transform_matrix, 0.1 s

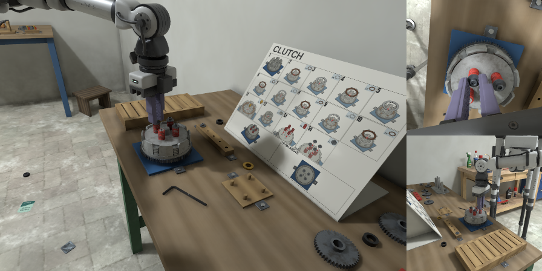R 577 -179 106, 0 0 -100, 96 -29 0, 15. Base. Camera 71 -459 392, 83 25 -51, 31 -95 5
matrix: 0.294 0.956 -0.001 0.577 0.956 -0.294 -0.003 -0.179 -0.003 0.000 -1.000 0.106; gripper: 0.015
base: 0.000 0.000 0.000

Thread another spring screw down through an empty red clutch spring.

matrix: 0.302 0.953 0.001 0.577 0.953 -0.302 0.006 -0.180 0.006 -0.001 -1.000 0.106; gripper: 0.000
